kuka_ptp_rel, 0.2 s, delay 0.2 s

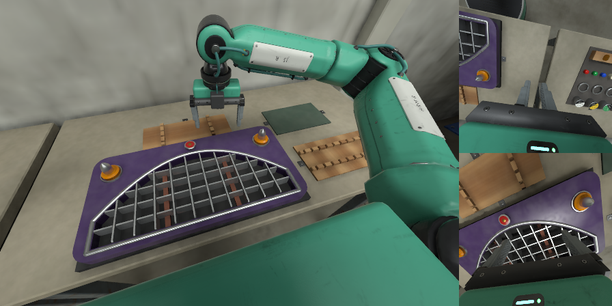R joints 96 34 -80 111 -80 100 91, 507 -103 1026, 0 2 -100, -22 -98 -2, 110. L joints 149 84 -121 114 -73 112 32, 414 483 1108, 0 0 -100, -1 100 0, 22. Torso joints 563. Base. Head -17 50. Camera 128 -21 1349, 61 -19 -77, -29 -96 0

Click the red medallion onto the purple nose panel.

R: PTP_REL {A1 1.05, A2 6.51, A3 2.13, A4 4.15, A5 2.80, A6 2.06, A7 -1.63}
L: PTP_REL {A1 -0.07, A2 0.15, A3 -0.06, A4 0.13, A5 -0.14, A6 -0.09, A7 -0.03}
SET_torso({t1 1.5})
